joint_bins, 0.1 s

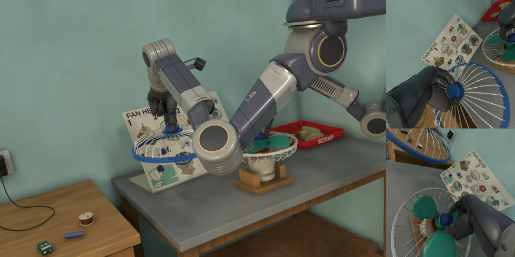R joints -18 34 -29 95 11 -87 10, 446 109 172, 0 0 -100, 76 65 0, 14, tips 9 27 124, 17 66 125, 7 45 63, -10 43 56, -22 42 51. L joints 82 60 -53 99 73 -91 -19, 443 410 270, 0 0 -100, -94 34 0, 33, tips 16 -22 124, 25 -70 125, 6 -71 125, -10 -43 56, -22 -42 51. Torso joints 594. Base. Camera -560 847 541, 86 -43 -25, -47 -87 -12

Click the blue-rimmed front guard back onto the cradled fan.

128 128 128 128 128 128 128 44 128 127 128 128 129 128 128 128 128 128 128 128 128 128 128 128 128 128 128 128 128 128 49 128 128 128 128 128 128 128 128 128 128 128 128 128 128 128 128 128 128 128
